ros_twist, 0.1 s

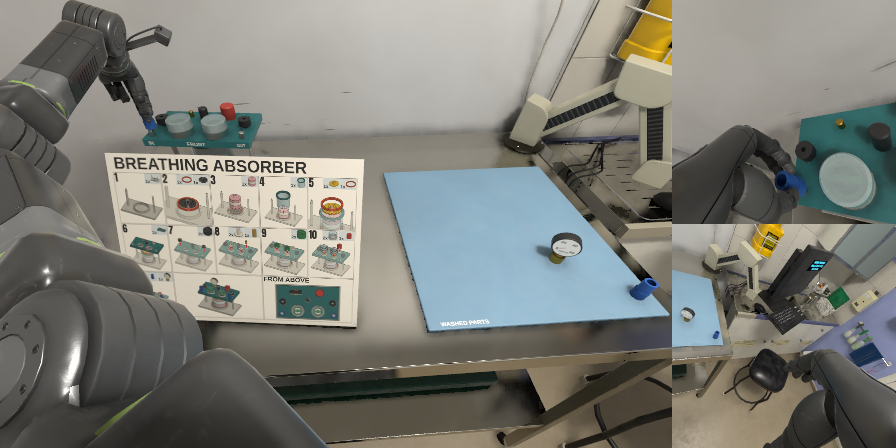R 364 -386 484, 0 0 -100, 100 0 0, 96, tips 15 -12 123, 21 106 124, 4 106 125, -13 107 122, -28 104 102. L 291 854 206, 0 0 -100, -31 -95 0, 15, tips 15 -31 124, 24 -59 125, 7 -62 125, -10 -43 56, -22 -42 51. Base. Head 41 45. Camera 52 55 550, 53 46 -71, 66 -75 0

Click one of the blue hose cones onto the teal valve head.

right_twist: {linear: {x: 0.000, y: 0.000, z: 0.000}, angular: {x: 0.00, y: 0.00, z: 0.00}}
right_gripper: {position: 0.096}
right_thumb: {thumb_x: 0.000, thumb_y: 0.000, thumb_z: 0.000}
right_index: {index_x: 0.000, index_y: 0.000, index_z: 0.000}
right_middle: {middle_x: 0.000, middle_y: 0.000, middle_z: 0.000}
right_ring: {ring_x: 0.000, ring_y: 0.000, ring_z: 0.000}
right_little: {little_x: 0.000, little_y: 0.000, little_z: 0.000}
left_twist: {linear: {x: -0.010, y: 0.005, z: -0.017}, angular: {x: 0.05, y: 0.00, z: 0.01}}
left_gripper: {position: 0.000}
left_thumb: {thumb_x: 0.000, thumb_y: 0.000, thumb_z: 0.000}
left_index: {index_x: 0.000, index_y: 0.000, index_z: 0.000}
left_middle: {middle_x: 0.000, middle_y: 0.000, middle_z: 0.000}
left_ring: {ring_x: 0.000, ring_y: 0.000, ring_z: 0.000}
left_little: {little_x: 0.000, little_y: 0.000, little_z: 0.000}
cmd_vel: {linear: {x: 0.000, y: 0.000}, angular: {z: 0.00}}
head: {pan: 0.00, tilt: 0.00}
